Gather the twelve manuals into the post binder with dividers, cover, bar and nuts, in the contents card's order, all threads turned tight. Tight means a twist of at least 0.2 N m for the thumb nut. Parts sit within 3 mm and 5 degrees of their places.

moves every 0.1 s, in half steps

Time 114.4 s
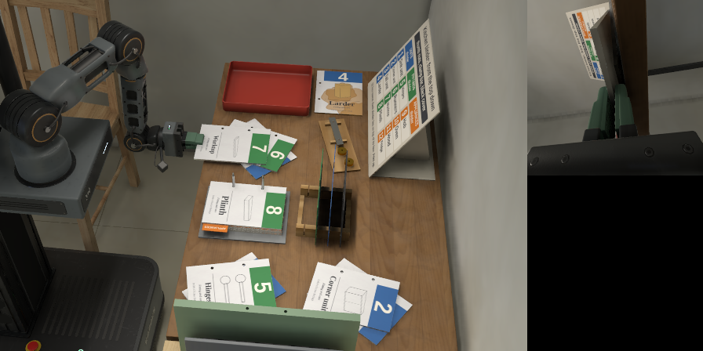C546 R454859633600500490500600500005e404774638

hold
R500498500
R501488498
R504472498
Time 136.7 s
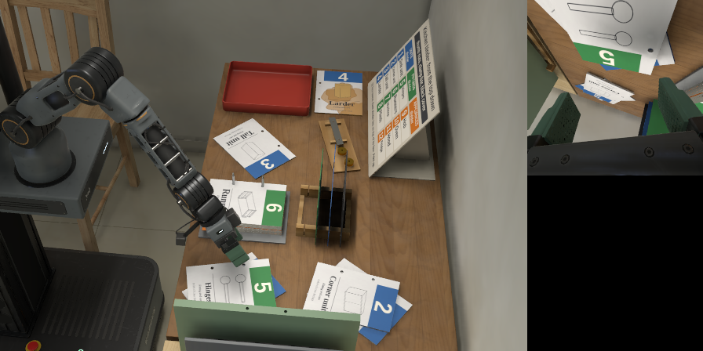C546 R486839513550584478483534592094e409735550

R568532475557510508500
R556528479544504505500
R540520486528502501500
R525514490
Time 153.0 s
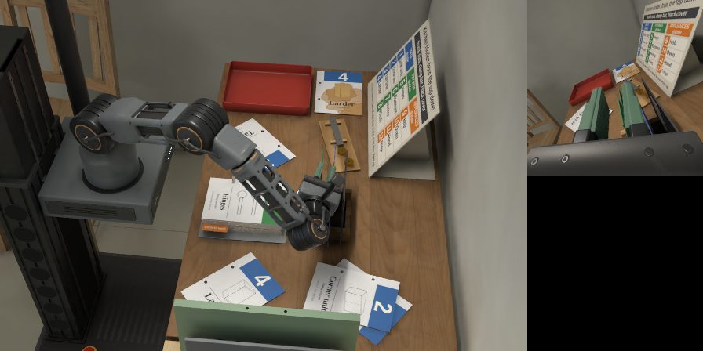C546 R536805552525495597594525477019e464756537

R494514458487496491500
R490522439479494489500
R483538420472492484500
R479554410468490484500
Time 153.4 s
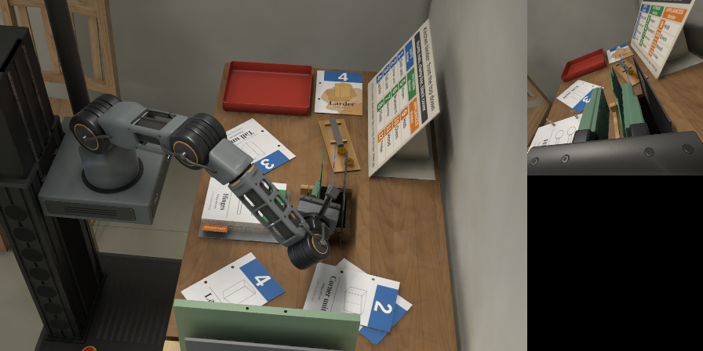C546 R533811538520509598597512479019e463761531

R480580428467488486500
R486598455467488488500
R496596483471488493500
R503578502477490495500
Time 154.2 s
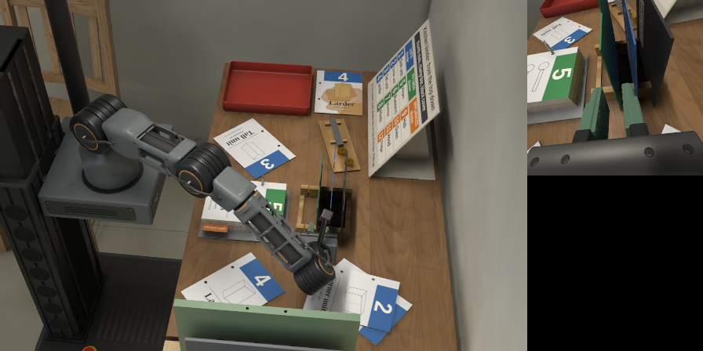C546 R531836531510534594599498490019e465780527

hold
hold
R498500511500502500500
R498500522
R499498535498502499500
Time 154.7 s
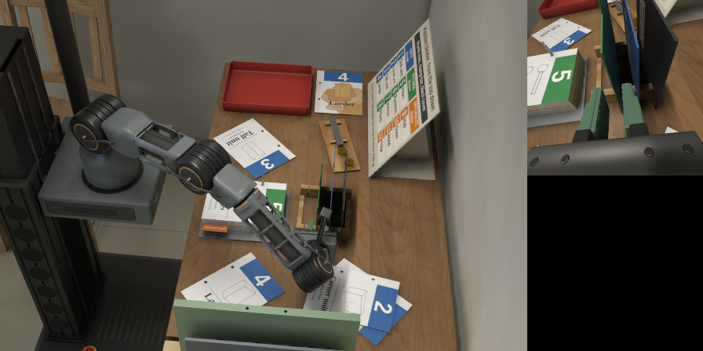C546 R531836533511534594599498489019e465777528

R500498540
R502500537
R502502527499500502481
R500500514
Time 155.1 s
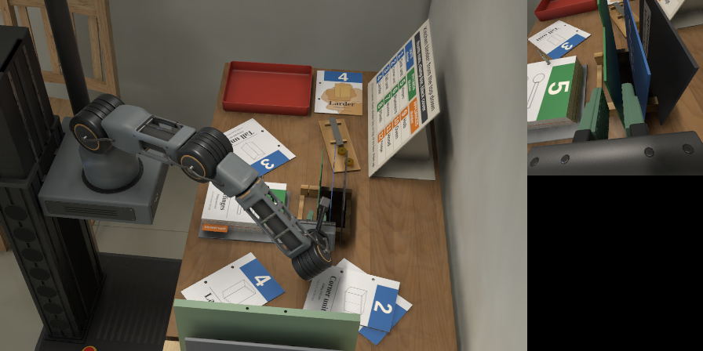C546 R531836541512535593599498488019e466771531

hold
hold
hold
hold
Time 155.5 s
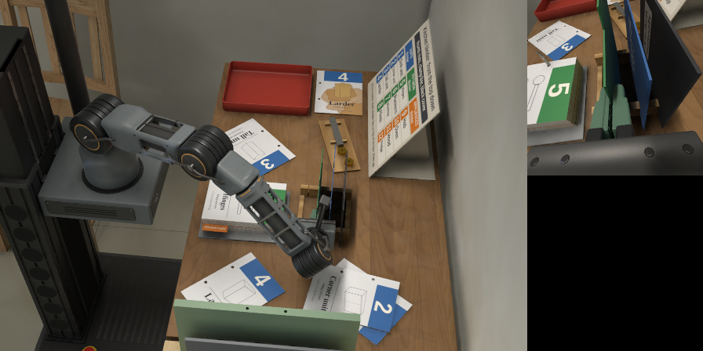C546 R531836542512535593599498488001e466771532

R500498500
R500490500
R500478500
R500458500
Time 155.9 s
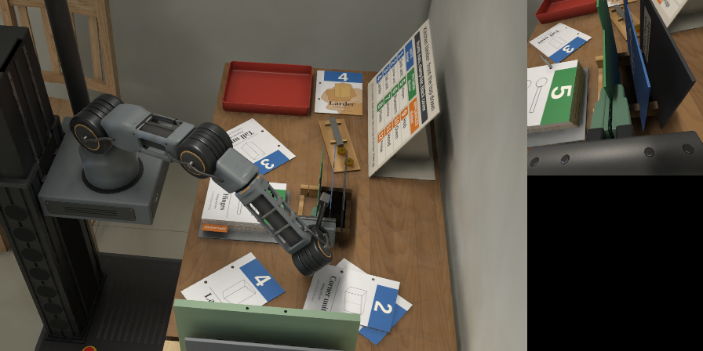C546 R531833541512535593599498488001e466769532

R496442502503500502500
R485432509513504509500
R474430519526510519500
R474438536538518529500
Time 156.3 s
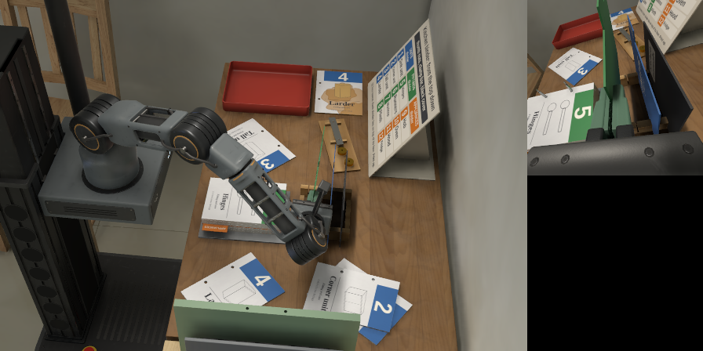C546 R528818544514524596598510483001e463759533

R484446551549526534500
R494452553551532535500
R500456545547532535500
R504466534536530528500
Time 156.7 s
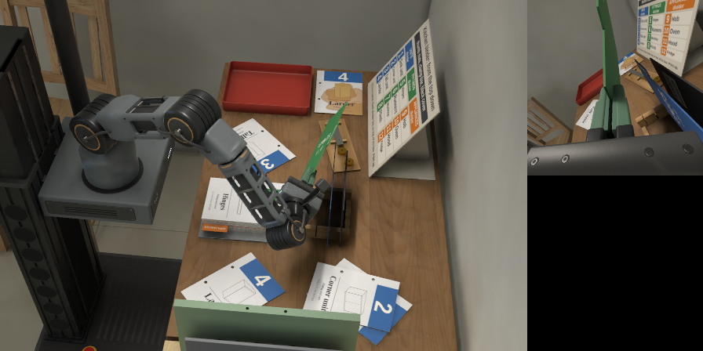C546 R527809555534496594586542471001e460749537

R509478527528526523500
R510488518519518515500
R508496510511510509500
R505500503
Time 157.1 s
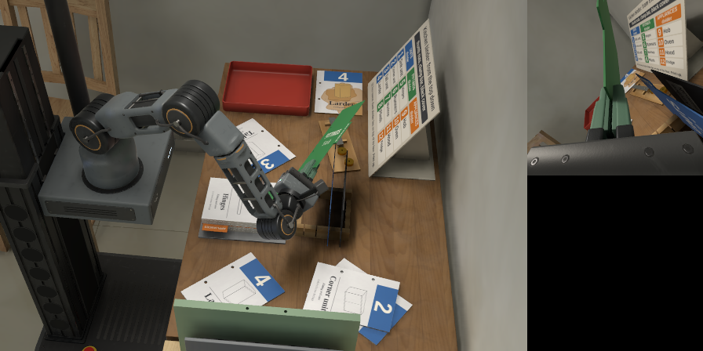C546 R528806558546489588577554467001e459745540

hold
hold
hold
B492500500
R500498500500502500500 B479500500
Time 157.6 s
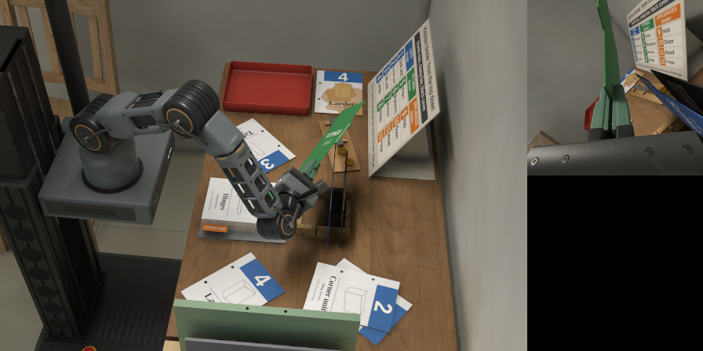C546 R528807559546489588577554467001e458745540

B464500499
R494496501501500498500 B453500499
B445500499
B441500499
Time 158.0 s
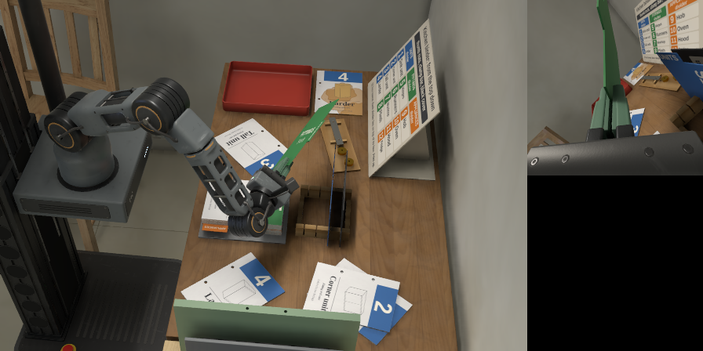C546 R509806560546489588577554466001e439745542

B443500499
B448500499
B457500500
B470500500
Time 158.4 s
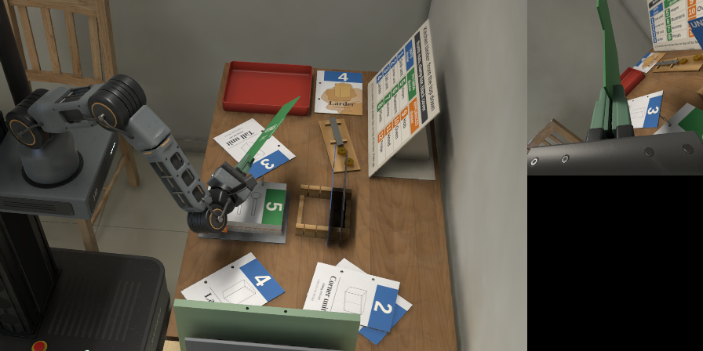C546 R486806563546489588577554466001e418745544

R503502499 B486500500
hold
hold
hold
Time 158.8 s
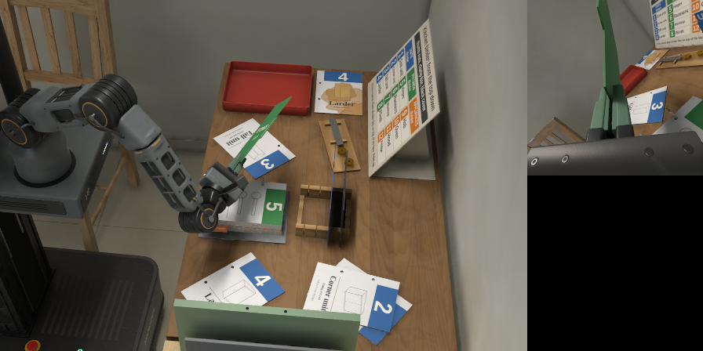C546 R483806563546489588577554466001e414745544

hold
hold
R497504501503504502500
R493508500509508508500
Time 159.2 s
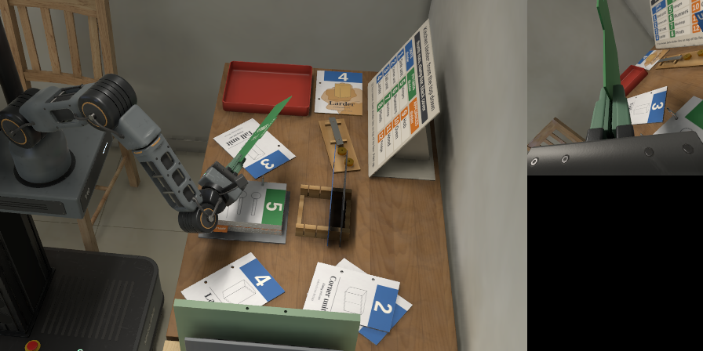C546 R483807563547489587576555466001e414745544

R488516500516514515500
R484524499523520520500
R478534500530526527500
R471542500538532534500
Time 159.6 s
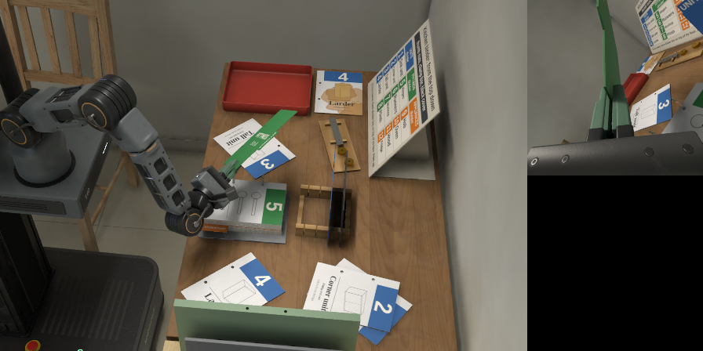C546 R480812563561483577562571466001e414745544

R464548501542538539500
R461550498542540542500
R458552499542540542500
R456552498542540542500
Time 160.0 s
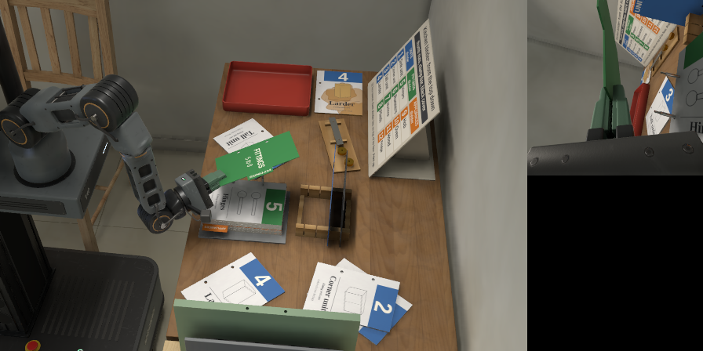C546 R472822563585485550529593479001e415746545

R456550498537538538500
R461544498532532532500
R474542500521522523500
R486542500511512512500
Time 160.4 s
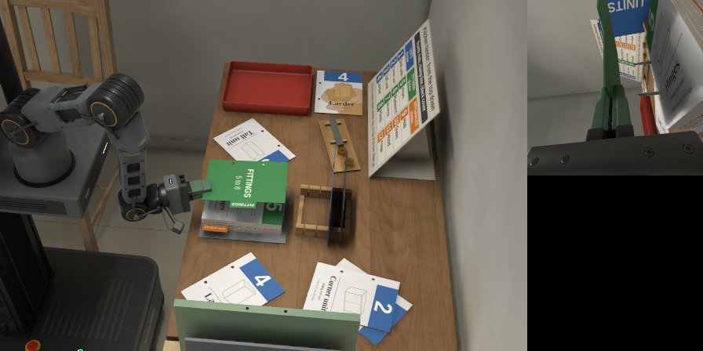C546 R464832562596498526502600498001e418748548

R493536500
R498526499502502501500
R500512500
hold
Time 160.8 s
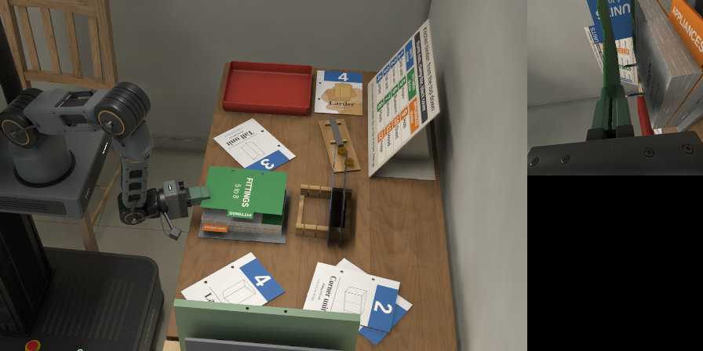C546 R463838562597500524500600500001e421754548

R500500500
hold
hold
R503506499500496500500
R504512498499494497500
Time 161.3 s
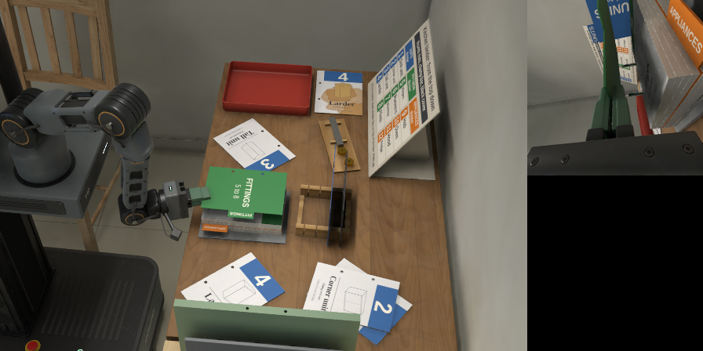C546 R463839562597500525500600500001e421754547

R504518498
R501522498
R500520500
R500518500
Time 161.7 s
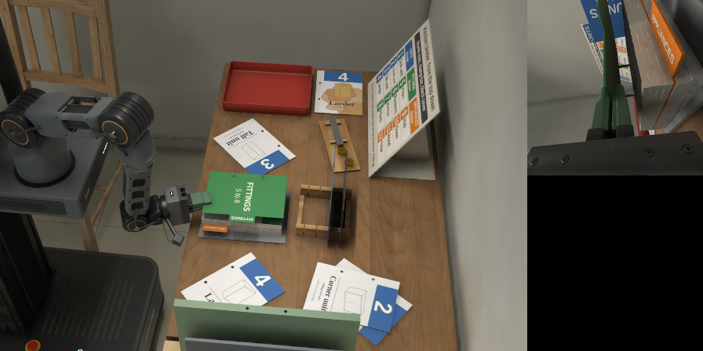C546 R463843562596499526501600500001e422759546

hold
hold
R500500500
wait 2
R500502500500500504500
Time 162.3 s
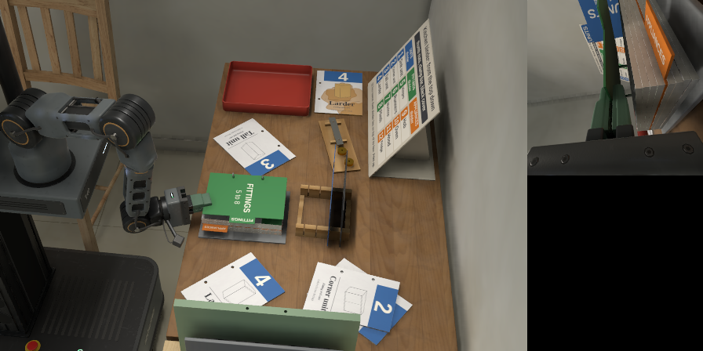C546 R463844562596499526501600500001e423760546

R500506500500500507500
R500506500502500508500
R500506500503500507515
R500498500501500503500
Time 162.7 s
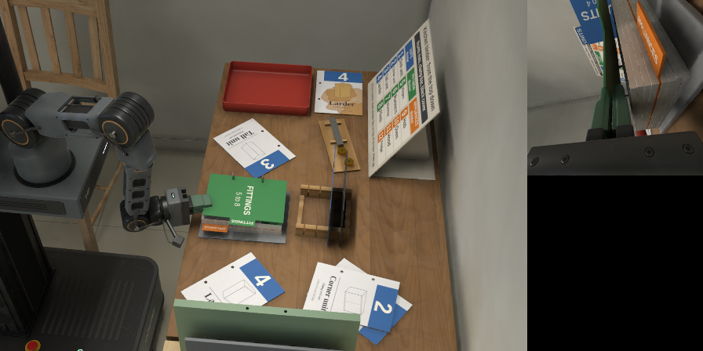C546 R463845562596504526495600501001e422759546

R500494500
R500494500
R497498501
R490502501
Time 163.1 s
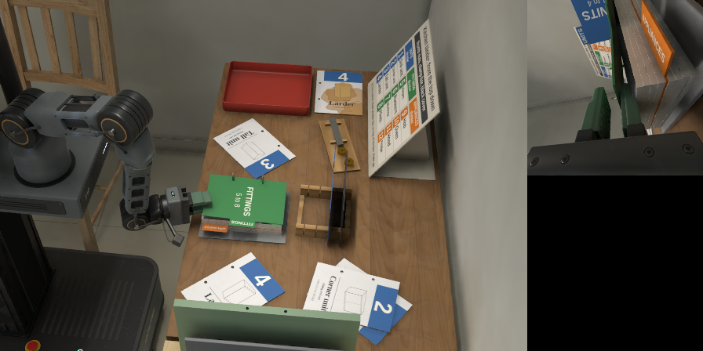C546 R463844562596504526496600500016e422758546

R480502501
R466502504
R459500504
R465500503
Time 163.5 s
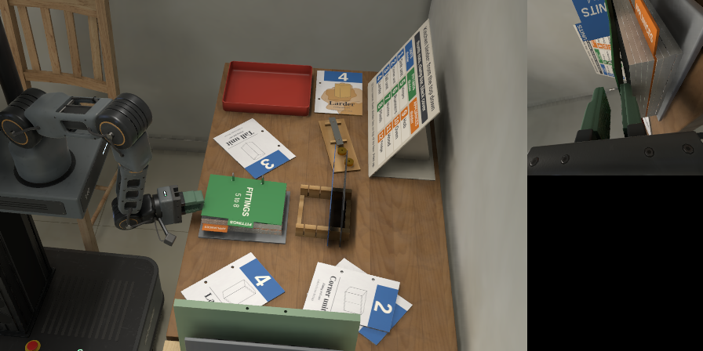C546 R457845563596505526495600501016e421758544

R478498500500500500505
R491490492
R499478483499500502517
R507464467490510508500
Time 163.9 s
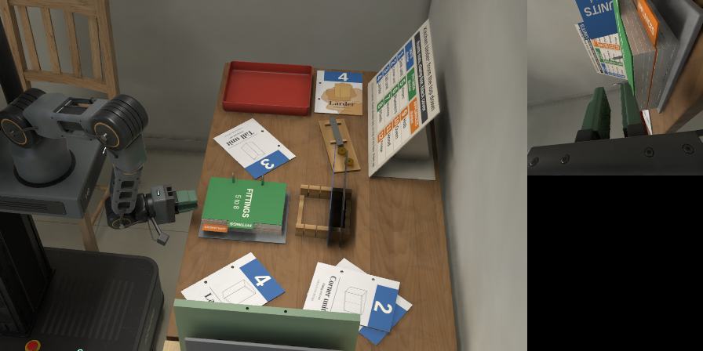C546 R454842561596505526495600500016e419756541

R516458449478522519532
R530468431471532538500
R545482419471538555540
R553492410483546563540
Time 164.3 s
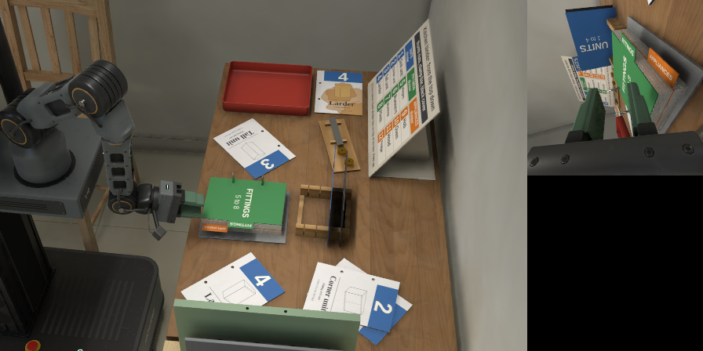C546 R461836547595533503468594486034e408735549

R556496410498554563540
R555498414515558557536
R553500425530558550540
R551504435542556542500
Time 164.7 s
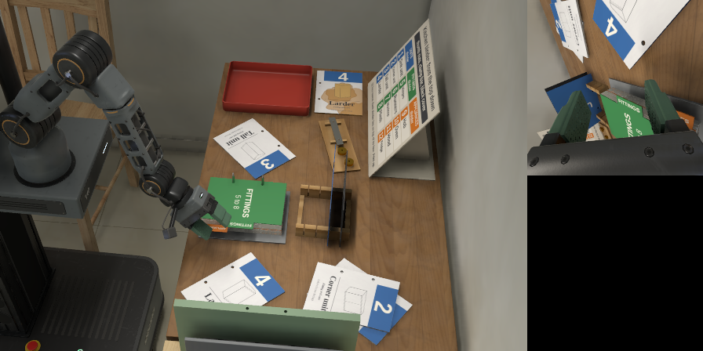C546 R472836529568569474432572513070e402726557

R551508447548552533524
R538510463538536522500
R524510482528520511500
R515510491522512507500
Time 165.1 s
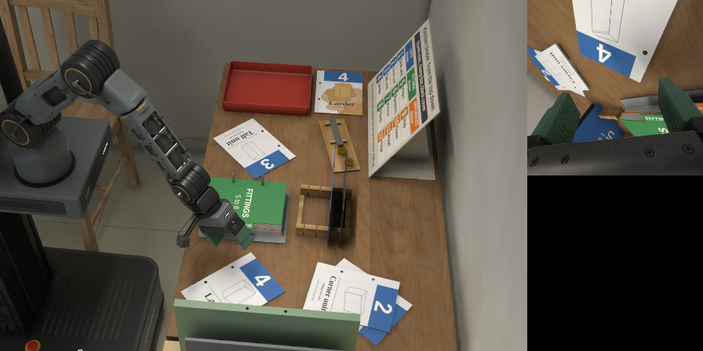C546 R480837521547586481430550550094e406731554

R515510491520512506500
R516510489520512506500
R516510489520512506500
R524512489529514507500
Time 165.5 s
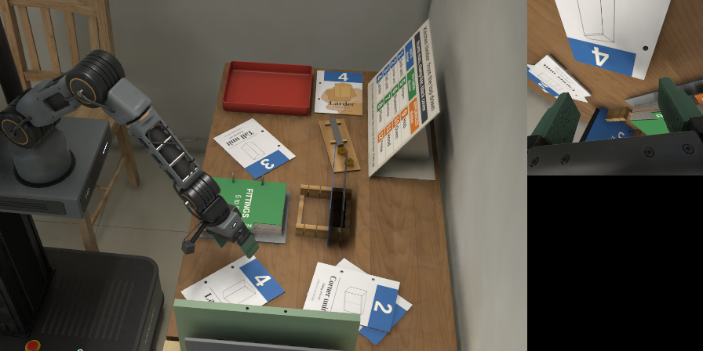C546 R484839519542590490433538563094e409735550

R536522488547518509500
R543526485556520510500
R541524484552516505500
R535518487539510502500
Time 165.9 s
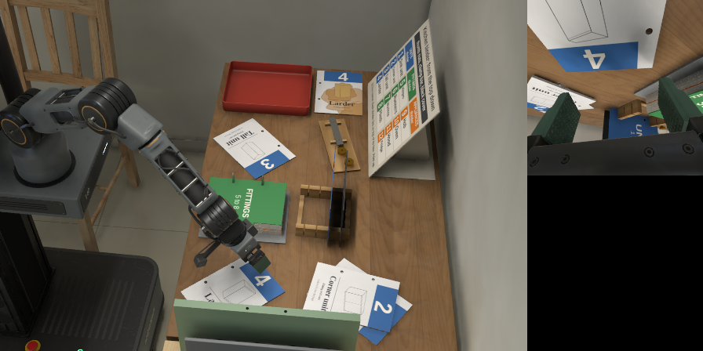C546 R492844516537591518441509580094e415748542

R527516491523504498500
R517510492509502497500
R507504497504502498500
hold
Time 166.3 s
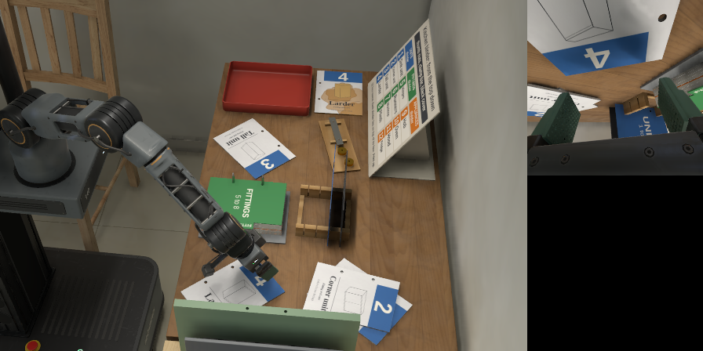C546 R496847514538588527443500582094e417756538

hold
R508504503
R515510507
R522518514
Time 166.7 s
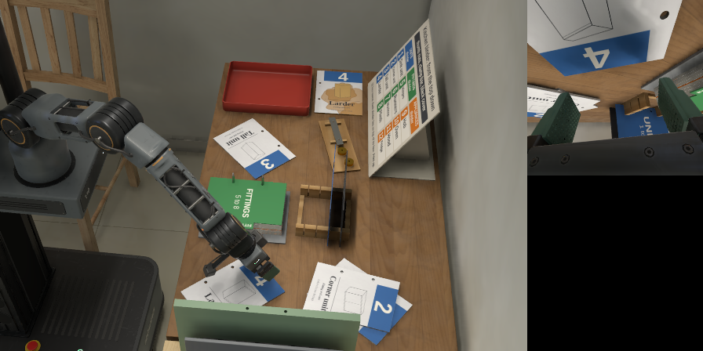C546 R497848515538588527443500582094e418757539

R530526520500498500500
R540534523
R543538525
R529536518
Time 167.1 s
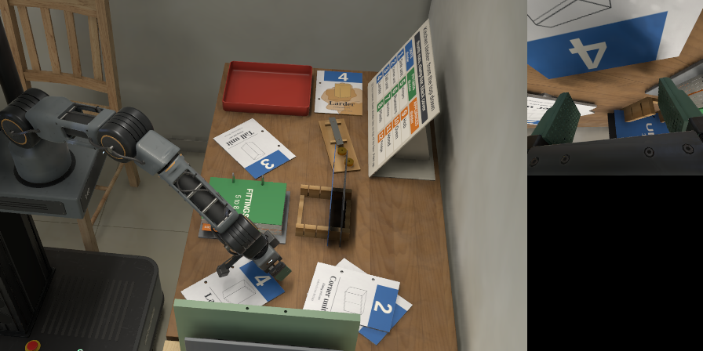C546 R505854520538588527442500581094e422767541

R512532508
R494522494
R483512482500506500500
R480502465498520499500
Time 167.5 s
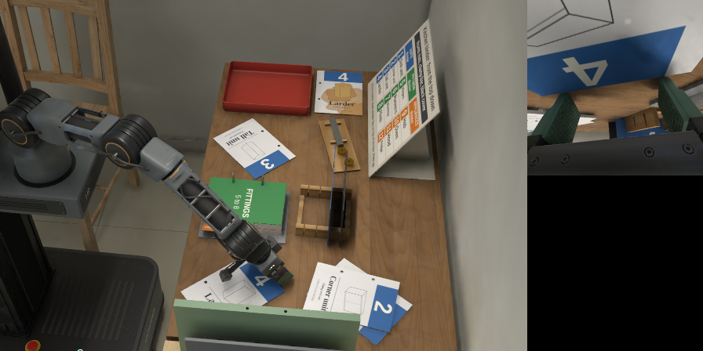C546 R505859519538588527443500582094e423770540

R477500454500536500500
R472500444500548500500
R468500439500554500500
R463500440500554500500
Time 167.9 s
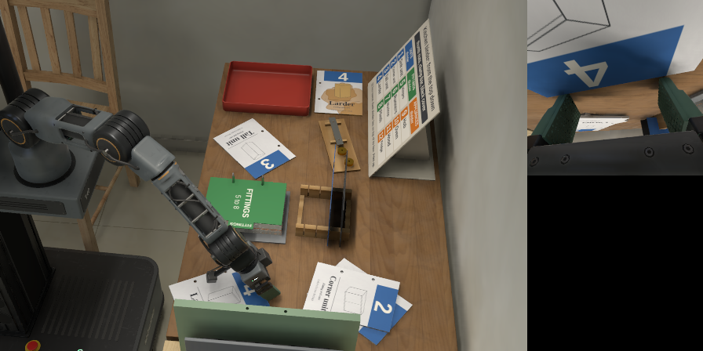C546 R499859508545588513472500596094e419764537

R461500446500548500500
R467500462500536500500
R477500480500522500500
R488492492
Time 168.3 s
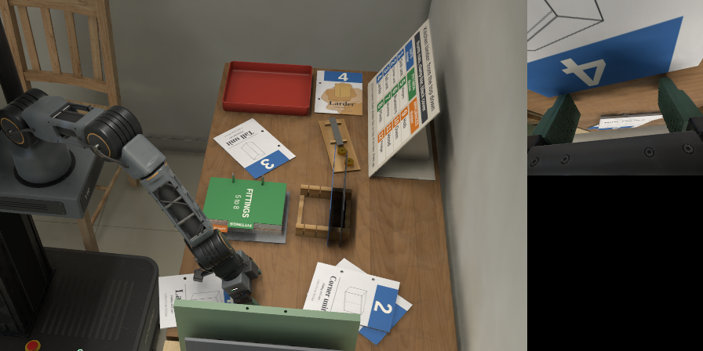C546 R493859499548588500499500600094e416759535

R497484498499502502495
R490472501491496503500
R478466500482490505489
R467466500470482507500
